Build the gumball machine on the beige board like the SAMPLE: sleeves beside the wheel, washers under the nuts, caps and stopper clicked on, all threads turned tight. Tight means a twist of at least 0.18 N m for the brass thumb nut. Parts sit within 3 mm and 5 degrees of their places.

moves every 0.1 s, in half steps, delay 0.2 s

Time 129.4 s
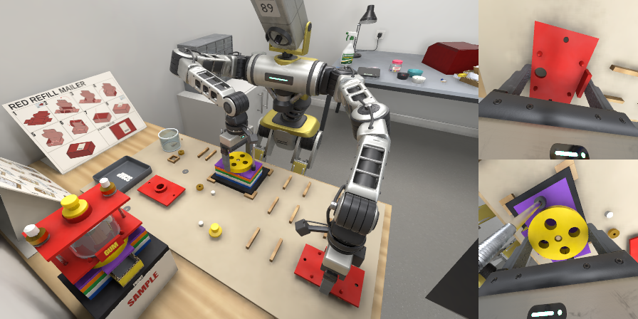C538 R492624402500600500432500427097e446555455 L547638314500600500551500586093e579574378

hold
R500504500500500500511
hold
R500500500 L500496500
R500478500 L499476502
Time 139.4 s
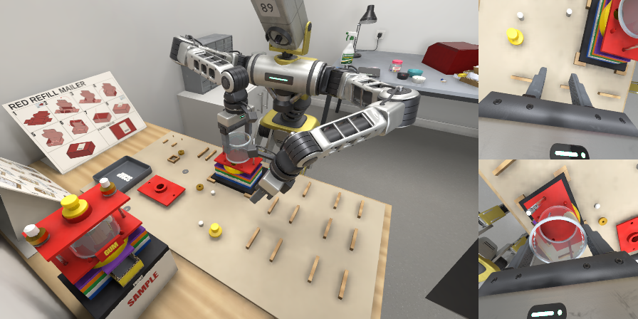C538 R492606401500600500428500431084e448545458 L506619359460588524551500586042e592564378

R498506499
R498510499
R500512500
hold
hold
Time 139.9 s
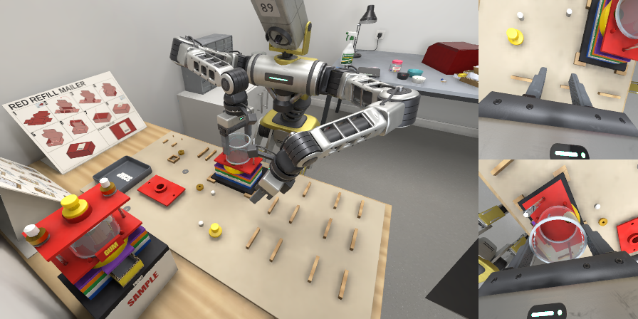C538 R492607401500600500428500431084e447546458 L506619359460588524552500586042e591564378

hold
R500508500
R500514500
R500512500
hold
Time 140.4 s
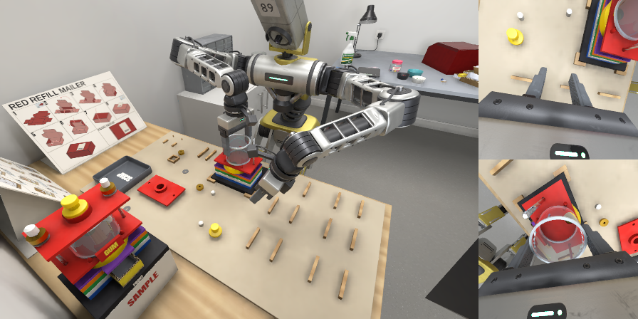C538 R492609401500600500428500431084e447546457 L506619359460588524552500586042e591564378

hold
R500502500500500500514
hold
hold
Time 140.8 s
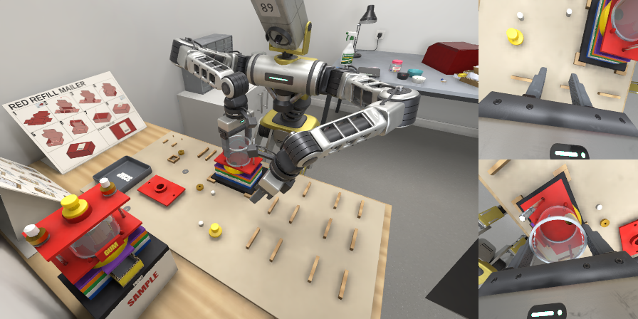C538 R492610401500600500428500431089e447547457 L506619359460588524552500586042e591564378

hold
R500496500
R500478500
R498452499
R498418499
R498392499500500500508
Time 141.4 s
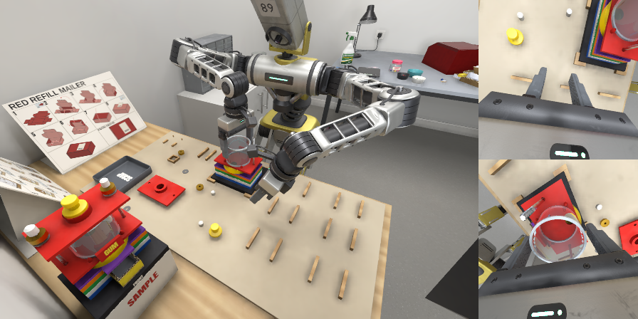C538 R492608401500600500428500431098e447546457 L506619359460588524552500586042e591564378

R485382497500498500500e520452517
R463396490500496500500
R429452482500492500500
R399512475500488500500
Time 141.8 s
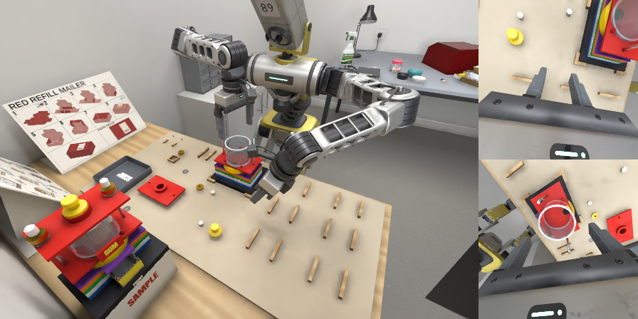C538 R490587401500600500428500430106e450538460 L506619359460588524552500586042e591564378

R386554473502488501500
R389568473500488500500
R393572473500488500500
R393570473499488502500
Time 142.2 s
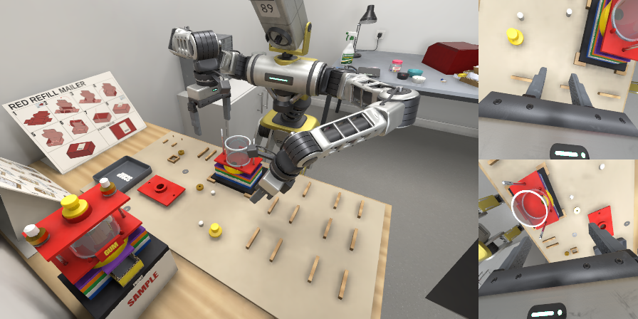C538 R471586396500600500434500425106e445541462 L505619359460589524551500586042e592564378

R392570475499488502500
R393570473499488502500
R397576474500488500500
R406582476500490500500
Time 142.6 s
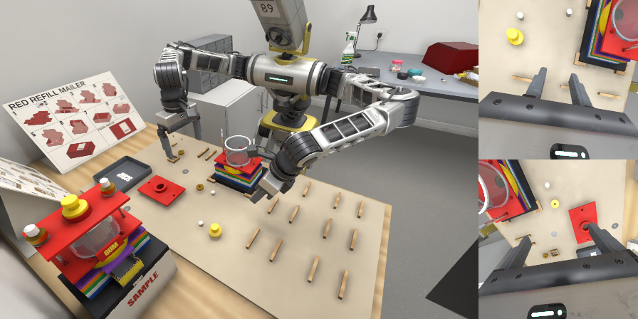C538 R449601390500600500441500420106e440552462 L506619359460588524551500586042e592564378

R426592483499492502500
R448596486499494502500
R472580491499496502500
R491556496
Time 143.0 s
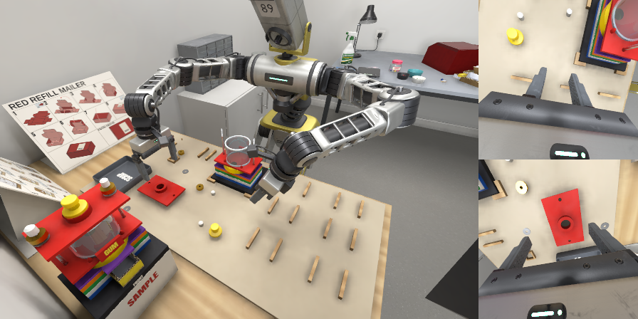C538 R429618386501600500447501415106e441564457 L506619359460589524551500586042e592564378

R500526497
R501508498
hold
R500500500
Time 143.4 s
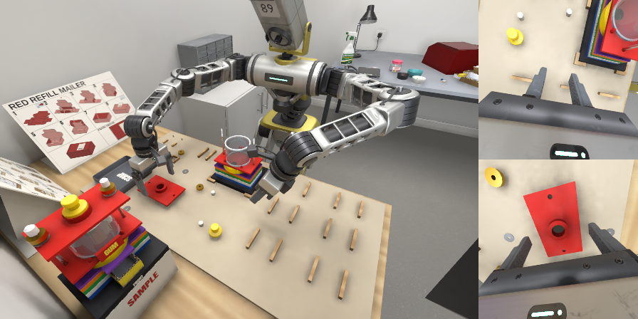C538 R425631385500600500448500414106e442571454 L506619359460589524551500586042e592564378

hold
R500502500
R502516501
R500530503
R499534502
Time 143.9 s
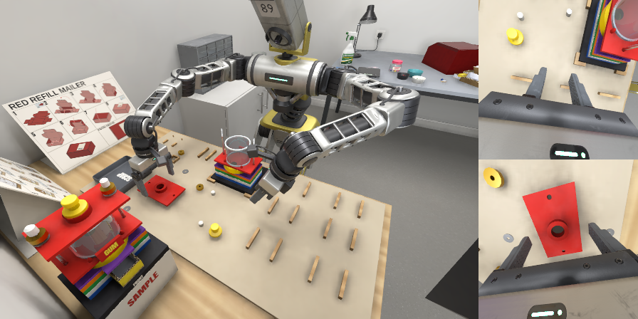C538 R425631385500600500448500415106e442571454 L506619359460588524552500586042e591564378

R498530499
R501518498
hold
R500500500
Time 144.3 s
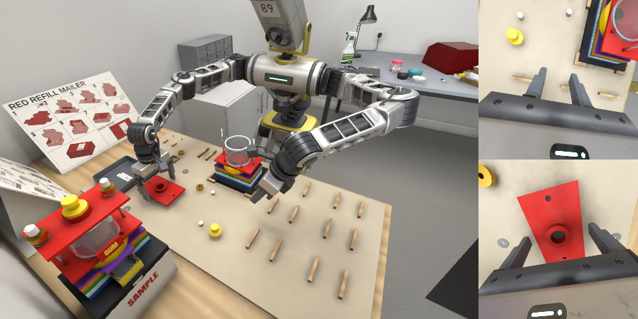C538 R425638385500600500448500415106e443574454 L506619359460588524552500586042e591564378

R500500500500498500479
hold
R500500500500500500500
hold
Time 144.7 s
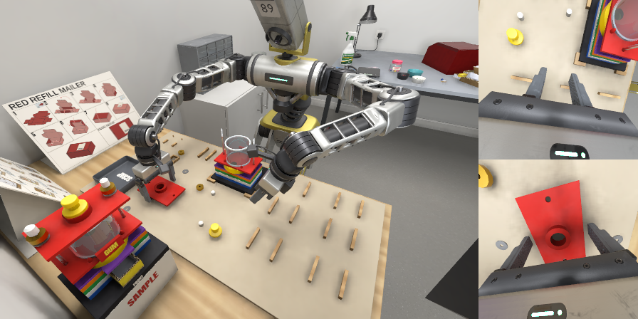C538 R425638385500600500448500414088e443575454 L506619359460588524552500586042e592564378

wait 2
R500478500
R504454501
R525426506
R549412511e482436524
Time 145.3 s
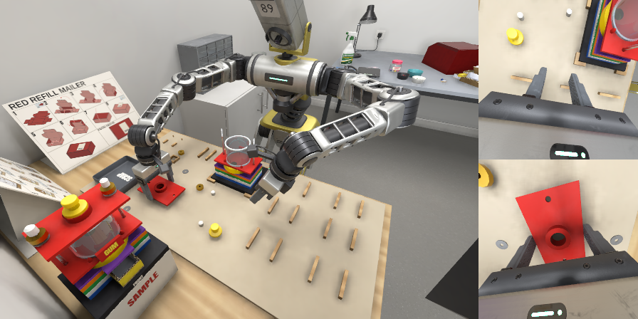C538 R425637385500600500449500414087e442574454 L506619359460588524552500586042e592564378

R567404517
R577404520
R580406519
R582406520
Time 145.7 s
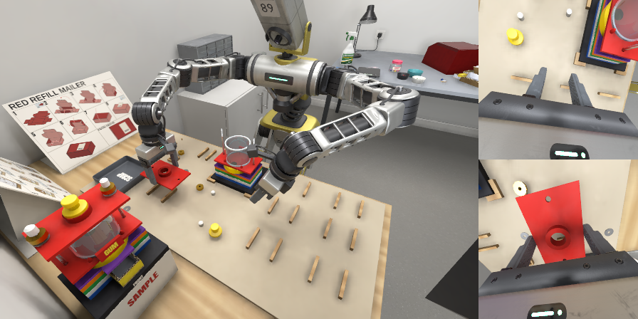C538 R434619387500600500449499414087e439562459 L506618359460588524552500586042e591564378

R585408520
R589412521
R598428522
R607448527
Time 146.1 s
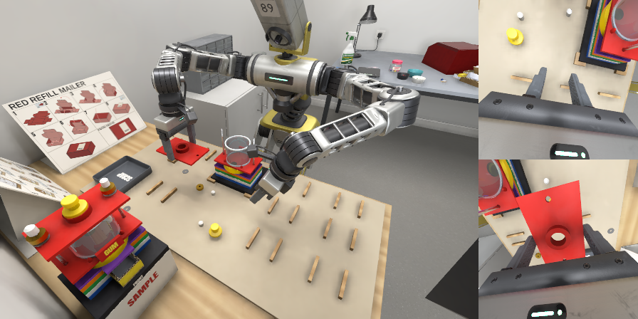C538 R451599391500600500448499414087e440550462 L506619359460588524552500586042e591564378

R613474529
R611494527e527476490
R596506521e527482487
R574512517
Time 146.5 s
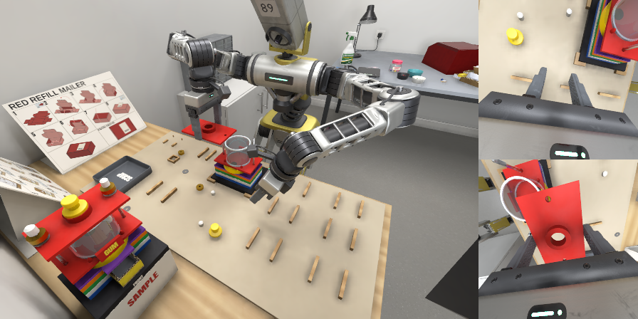C538 R474588397500600500449499414087e445542462 L506619359460588524552500586042e591564378

R549516511
R527520507
R512516504
hold
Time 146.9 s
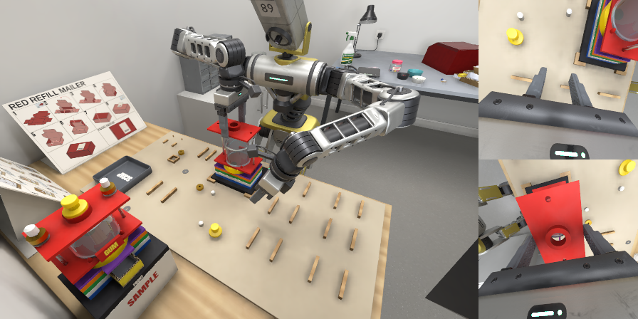C538 R490590401500600500449500414087e449540460 L506618359460588524552500586042e591564378

hold
hold
R498502499
R500508500
R499518502
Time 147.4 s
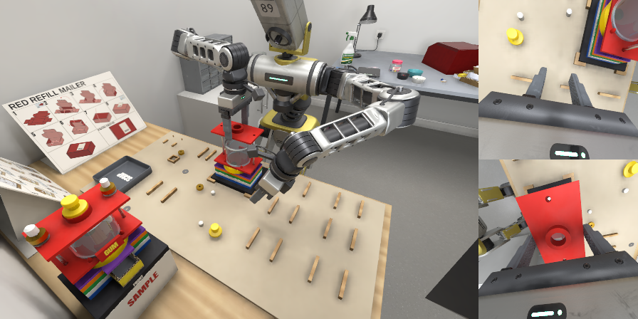C538 R492592401500600500449500414087e449541459 L506619359460588524552500586042e591564378

R499526502
R500528500
R500524500
R500514500
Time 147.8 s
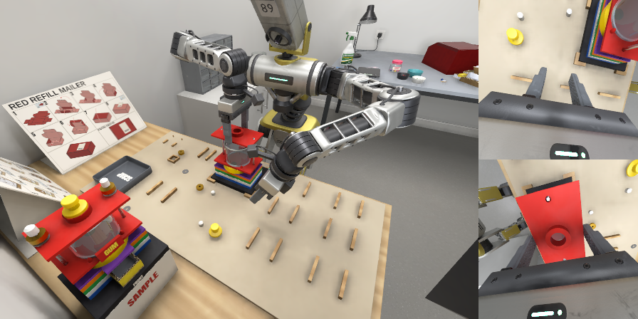C538 R492596402500600500449500414087e448542459 L506619359460588524552500586042e591564378

R500506500
hold
hold
R500512500
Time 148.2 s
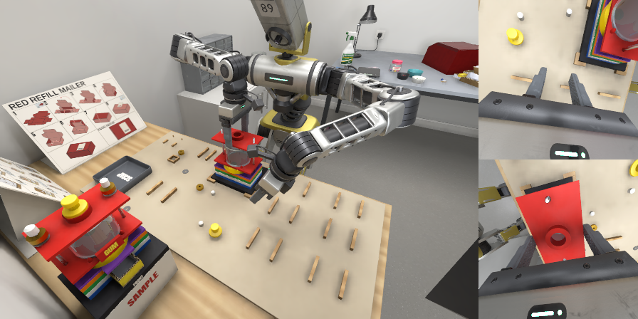C538 R492599401500600500449500414087e448543459 L506619359460588524551500586042e592564378

R500522500
hold
R500506500
hold
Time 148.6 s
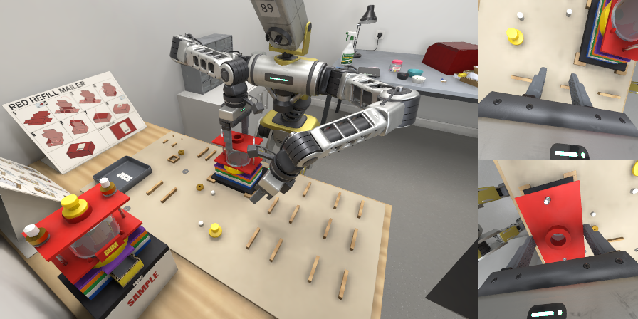C538 R492602401500600500449500414087e447545458 L506619359460588524551500586042e592564378

hold
R500502500501500498517
hold
hold
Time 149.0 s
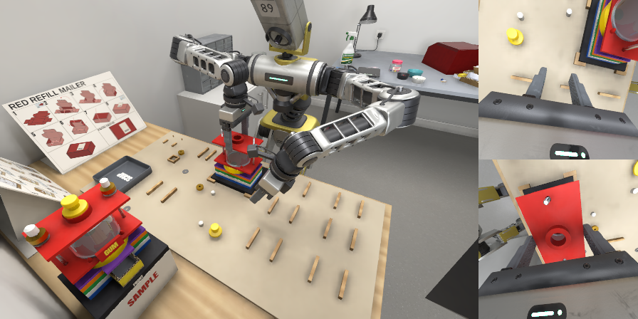C538 R492602401500600500449500414087e447545458 L506619359460588524552500586042e591564378

hold
R500486500
R500466500
R500436497
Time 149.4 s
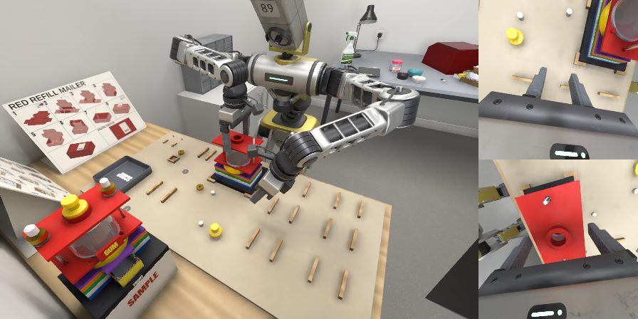C538 R492602402500600500449501414104e447545458 L506619359460588524552500586042e591564378

R500406497
R482416491496510499460
R444462479487528498460e483482527
R410512464481542496460
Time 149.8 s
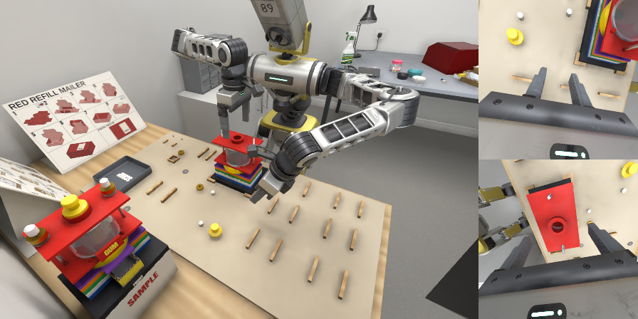C538 R491586401501600500448500415104e449540459 L506619359460588524552500586042e591564378

R399546458479548495468
R398564457476550495500
R395568457476550495500
R395566457476550495500
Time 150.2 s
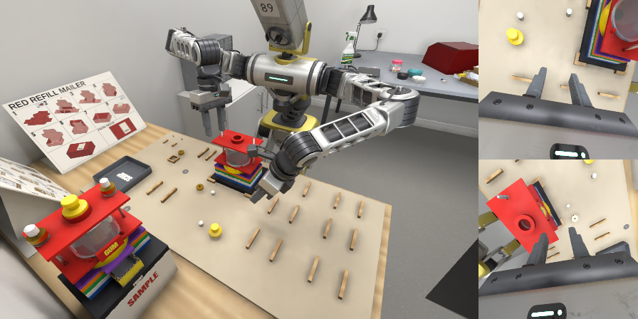C538 R473590393502599486424492435038e443541465 L506619359460588524552500586042e591564378

R395564457476550495500
R395564457476550495500
R394564459476550495500
R394564459476550495500
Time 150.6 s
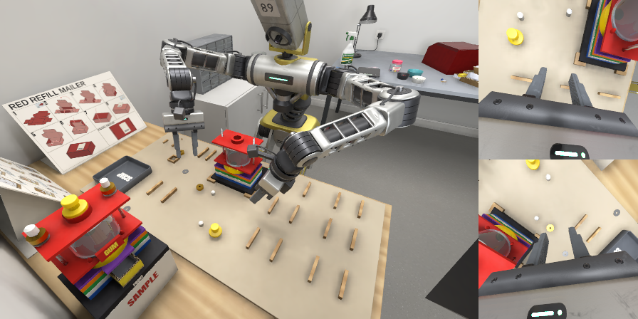C538 R450604384497595469406487469038e434549470 L506619359460588524551500586042e592564378

R394564459476550495500e492536497
R394564459476550495500
R394562459476550495500
R395562460478548496500
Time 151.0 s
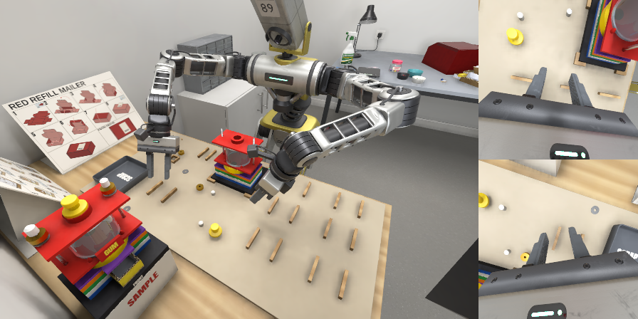C538 R428618376487589456401489508038e431558471 L506619359460589524551500586042e592564378

R401558462478546496500
R419548468480538497500
R442534477487528498500
R466518485491516498500
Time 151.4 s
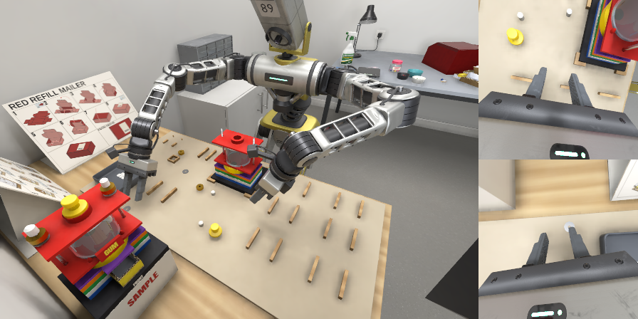C538 R406631368474582450409497542038e433569466 L506619359460589524551500586042e592564378

hold
R497500498499502502500
hold
hold
